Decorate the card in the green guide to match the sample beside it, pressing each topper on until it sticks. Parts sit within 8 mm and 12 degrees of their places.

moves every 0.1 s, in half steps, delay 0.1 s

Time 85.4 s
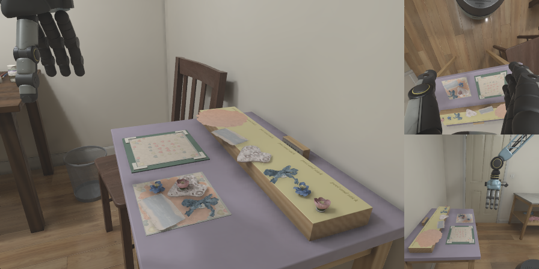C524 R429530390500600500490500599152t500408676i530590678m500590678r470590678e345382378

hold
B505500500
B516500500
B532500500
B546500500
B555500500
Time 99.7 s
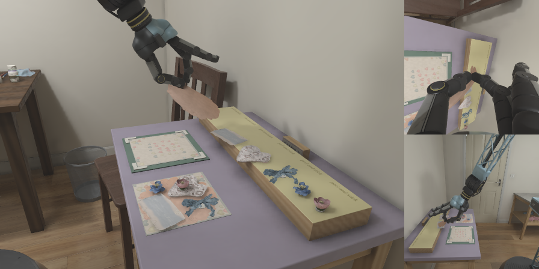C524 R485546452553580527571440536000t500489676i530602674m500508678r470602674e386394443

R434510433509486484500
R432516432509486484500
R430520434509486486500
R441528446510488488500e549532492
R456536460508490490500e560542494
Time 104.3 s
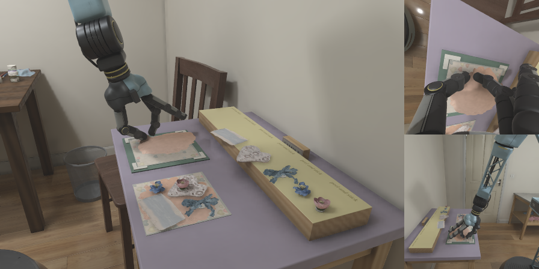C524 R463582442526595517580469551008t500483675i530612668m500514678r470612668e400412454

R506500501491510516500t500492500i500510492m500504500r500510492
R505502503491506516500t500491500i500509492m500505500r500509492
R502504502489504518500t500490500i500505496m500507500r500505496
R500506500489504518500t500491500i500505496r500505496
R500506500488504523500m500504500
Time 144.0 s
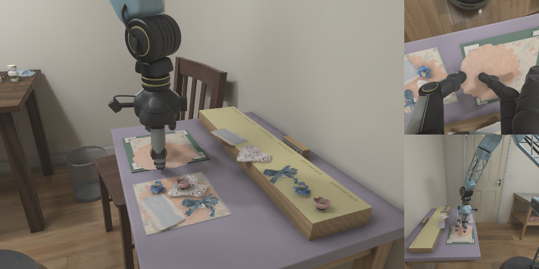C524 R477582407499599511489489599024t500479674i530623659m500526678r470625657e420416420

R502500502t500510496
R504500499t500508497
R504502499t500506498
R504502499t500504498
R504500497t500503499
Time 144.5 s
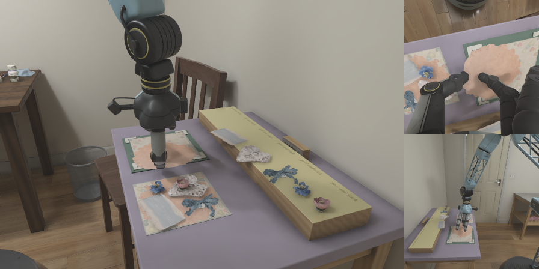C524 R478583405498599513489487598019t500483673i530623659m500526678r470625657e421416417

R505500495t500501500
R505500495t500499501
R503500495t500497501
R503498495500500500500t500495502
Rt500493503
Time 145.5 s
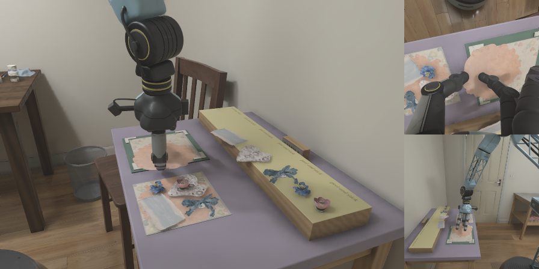C524 R478583405498599514489486598021t500481674i530623659m500526678r470625657e421416415

Rt500486503
Rt500484503
R502502498502500500500t500490501
Rt500501499
R499502504504500501500t500505499
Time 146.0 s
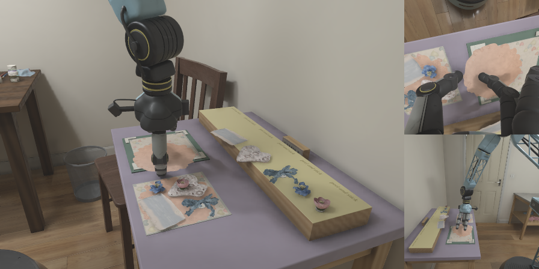C524 R478583404498599515489485598036t500467677i530623659m500526678r470625657e422416414

R498502502506500501500
R500502498
R501502494
R503502493t500501500
R502502491
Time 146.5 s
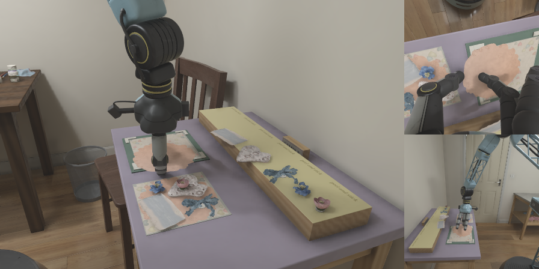C524 R478583404498598517489483598030t500472676i530623659m500526678r470625657e423416412

R502502489
R500502492t500500499
R500500492t500499500
R501500494
R501500496t500498500
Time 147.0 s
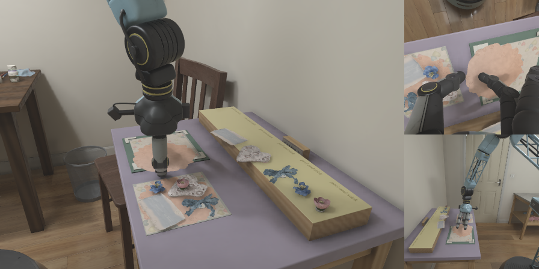C524 R479583402498598517489482598029t500473675i530623659m500526678r470625657e423416410

Rt500499500
hold
Rt500499501
hold
Rt500498501
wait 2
R500496500
R500490500
R500484500t500499500
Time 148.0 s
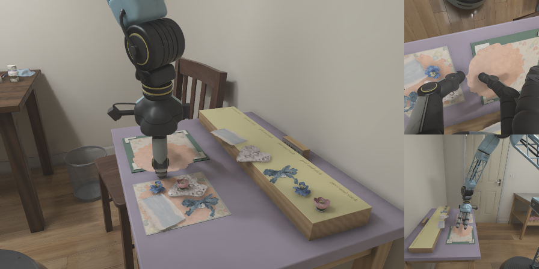C524 R479583401498598517489482598030t500472676i530623659m500526678r470625657e423416410

R498480502t500502500i500502498m500498500
R495478517496494499500e481484528
R491476536492486500500t500504499i500500499m500495499r500498502e475484552
R487482560487478498500t500502500i500502498m500498500r500500501e471486571
R485488568485476497500i500503497e469488579
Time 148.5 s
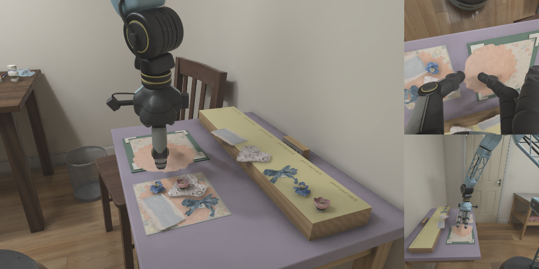C524 R478577407497599514482486597025t500474676i530621661m500523678r470624657e417412419

R483496571483474495500t500503499i500503498m500496499r500497503e468494586
R484500572483472495500t500502500i500504496m500499500r500500499e466498586
R484504572483472495500t500502499m500498499r500500499e466502586
R483508571484474493500t500503499i500499501m500497499r500497503e465506582
R484512564486478492500t500500501i500502498m500500501r500502499e467510574
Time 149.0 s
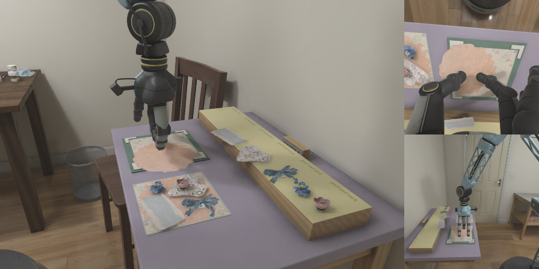C524 R473577425500600499459501591020t500476675i530623658m500520677r470623658e409411440

R484516556489482494500t500502500i500498502m500497500r500498502e475514562
R489518539i500497503r500497503e488514543
R494518524t500501500i500504496m500501500r500501499
R498512509i500505496r500503497
Rt500499500
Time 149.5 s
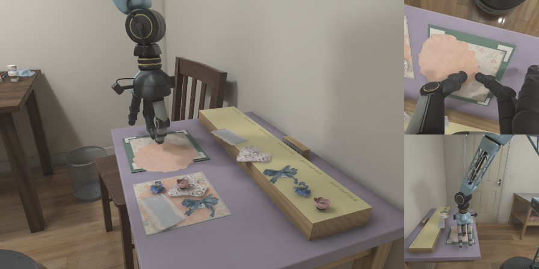C524 R471581436504600493450509586017t500478676i530622659m500518678r470622659e406415450

hold
hold
hold
R498504502i500502498
R495506507
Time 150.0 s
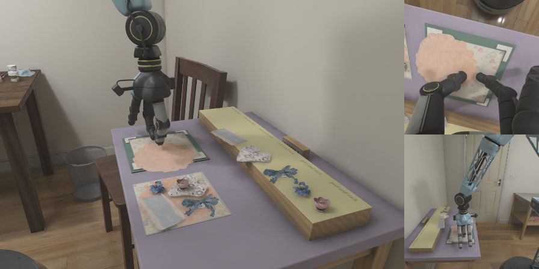C524 R470582436504600493450508586020t500477676i530623659m500520678r470625657e406415450

R495506507
R498506502
hold
R500504500
hold
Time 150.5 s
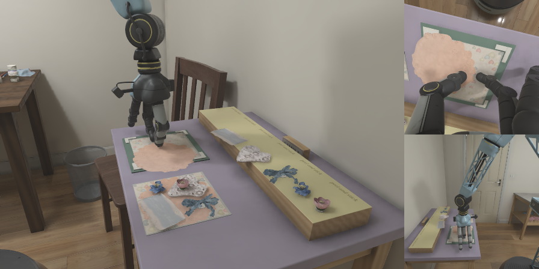C524 R470583437504600493450508586020t500477676i530623659m500520678r470625657e406416450

R500500500
hold
hold
hold
R500500500495498497500
R500500500491498496500
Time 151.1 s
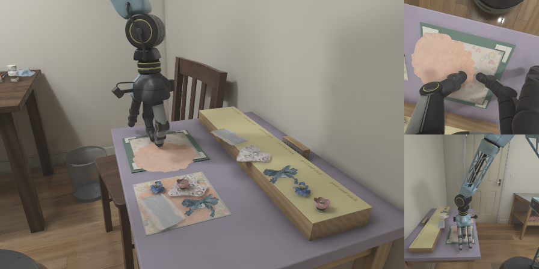C524 R470583437505600493450509586020t500477676i530623659m500520678r470625657e406416451

R498500500493500495500
R500502500
Rm500501501
Rm500501501
R500502500498500500500
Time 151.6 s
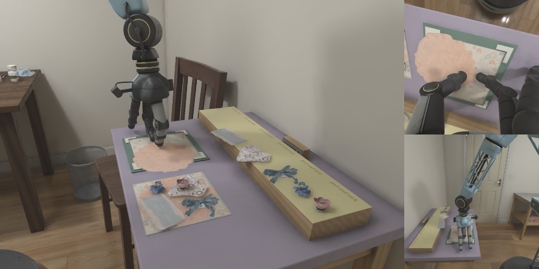C524 R470583437507599489450513585019t500477676i530623659m500520678r470625657e404416455

R500502498m500502501
hold
hold
R501504496m500502501
R503504493m500502501
R504504489m500502501
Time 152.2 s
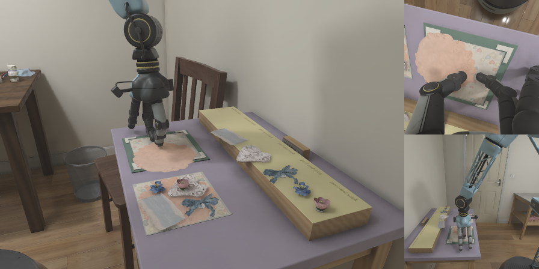C524 R470583437507599488450514585020t500477676i530623659m500521678r470625657e404417455

R506504489
R506504489
R506504489
R506504489
R504504489
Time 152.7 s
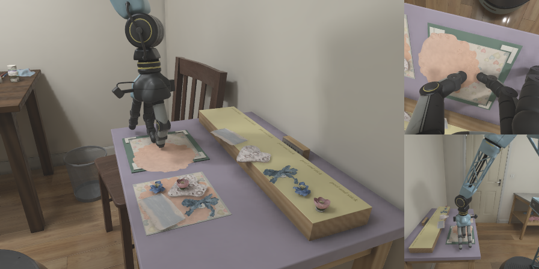C524 R471583435507599489450513585022t500477676i530623659m500523678r470625657e405416453

Rm500498500
Rm500496500
R501508496m500494499
hold
Rm500493499
Rm500492499
hold
Rm500491499
Rm500491499
R503504493m500490498
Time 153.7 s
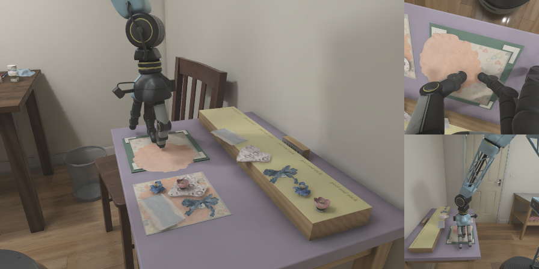C524 R472583434507599489450513585023t500477676i530623659m500524679r470625657e406416452

R504504491m500490498
R506502489m500489498
R506502487m500488497
Rm500487496
R504504491m500485495
Rm500483495
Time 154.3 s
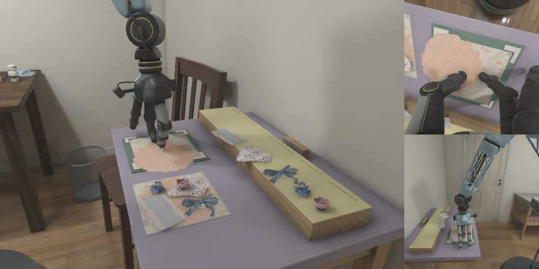C524 R472582433507599489450513585026t500477676i530623659m500526680r470625657e406416451

Rm500482494
Rm500481494
Rm500480493
Rm500479493
hold
Rm500478492
R506502489m500477492
R508502486m500476491
hold
Rm500488495
Rm500493496
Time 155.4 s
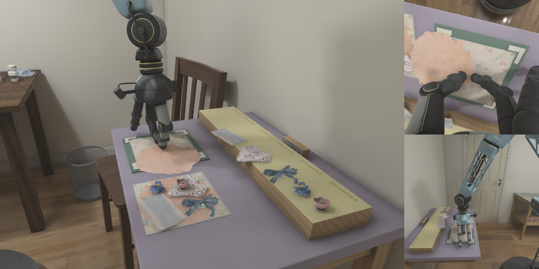C524 R473583431507599489450513585003t500477676i530623659m500504672r470625657e407417451

R498500502m500498499
Rm500502501
Rm500505503
Rm500508504
Rm500509505
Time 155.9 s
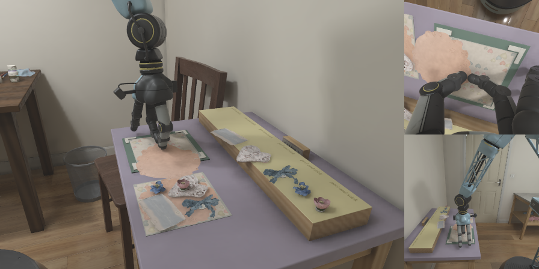C524 R473583432507599488450514585003t500477675i530623659m500503672r470625657e406417452

R500500498m500510504
R500500498m500512504
Rm500513503
Rm500513503
Rm500510502
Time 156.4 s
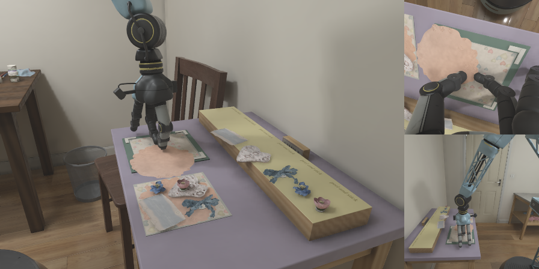C524 R473583432507599488450514585019t500477675i530623659m500519678r470625657e406417452

Rm500506502
hold
Rm500502501
R500500502m500501500
R501500506m500500501
